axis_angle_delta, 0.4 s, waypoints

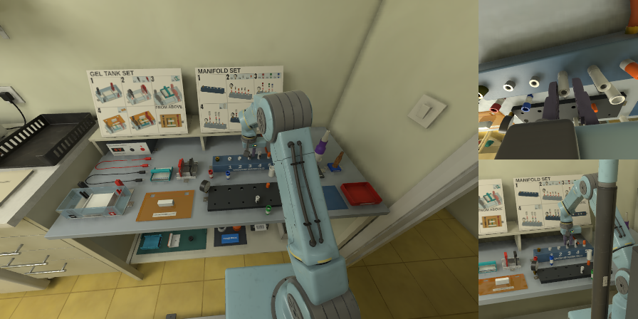R 623 92 83, 1 1 -100, 1 -100 0, 20. Base. Head -4 44. Camera 22 179 636, 72 -5 -70, -7 -100 0

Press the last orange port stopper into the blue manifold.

position: -0.1 0.2 1.7; gripper: 2.4
base: 0.0 0.0 0.0
